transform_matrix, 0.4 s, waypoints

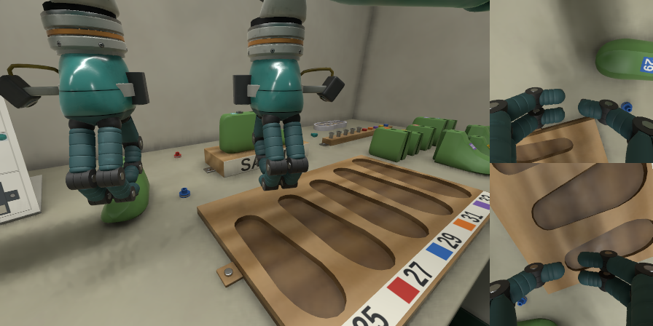R 435 -122 927, 0 -1 -100, -100 6 0, 14, tips 0 -16 130, 12 15 131, -12 15 131. L 449 57 929, 0 -1 -100, 100 -7 0, 13, tips 0 16 130, 12 -15 130, -12 -14 130. Base. Head -15 22. Camera 197 -23 1055, 90 -24 -37, -26 -97 0
right matrix: -0.064 -0.998 -0.001 0.435 -0.998 0.064 -0.009 -0.122 0.009 0.000 -1.000 0.927; gripper: 0.014; thumb: 0.000 -0.016 0.130; index: 0.012 0.015 0.131; middle: -0.012 0.015 0.131
left matrix: 0.074 0.997 0.002 0.449 0.997 -0.074 -0.010 0.057 -0.010 0.002 -1.000 0.929; gripper: 0.013; thumb: 0.000 0.016 0.130; index: 0.012 -0.015 0.130; middle: -0.012 -0.014 0.130
base: 0.000 0.000 0.000
head: -0.262 0.383

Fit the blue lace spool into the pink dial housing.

right matrix: -0.064 -0.998 -0.001 0.435 -0.998 0.064 -0.009 -0.123 0.009 0.001 -1.000 0.927; gripper: 0.013; thumb: 0.000 -0.016 0.129
left matrix: -0.238 0.971 0.003 0.496 0.971 0.238 -0.009 0.032 -0.010 0.001 -1.000 0.955; gripper: 0.025; thumb: 0.000 0.022 0.130; index: 0.012 -0.021 0.130; middle: -0.012 -0.021 0.130
head: -0.264 0.383
